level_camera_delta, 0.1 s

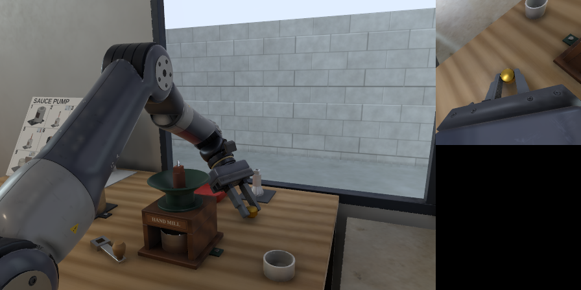R 69 332 712, 46 71 -53, -76 0 -66, 29. Camera 1157, -1 23 97, 100 2 0

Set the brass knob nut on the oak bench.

R500501501496500496487
